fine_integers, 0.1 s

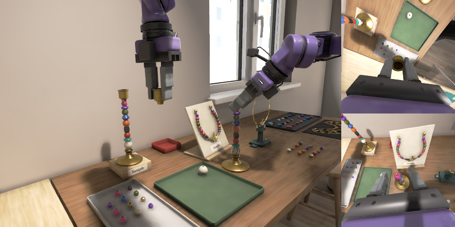R 483 -3 204, 70 5 -71, 7 -100 0, 56. L 552 263 267, 0 0 -100, -99 -12 0, 30. Base. Camera 192 621 332, 66 -72 -22, -74 -67 -5
48260,-331,20377,-28776,-1082,-11909,5631,55220,26275,26743,-23482,20857,-19,2978,0,0,0

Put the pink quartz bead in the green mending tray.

48883,-276,20403,-28781,-1084,-11923,5631,55154,26262,26732,-23478,20862,-24,0,4,-1,-3
